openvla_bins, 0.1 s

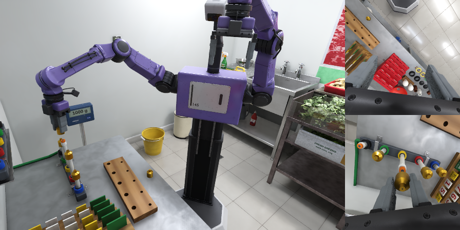R -466 54 847, -6 91 42, 91 22 -36, 29. L 171 -159 614, -4 89 45, 96 16 -23, 94. Base. Camera 704, 4 -89 -44

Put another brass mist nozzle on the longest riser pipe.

128 134 132 118 126 132 68 128 128 128 128 128 128 255 128 128 128
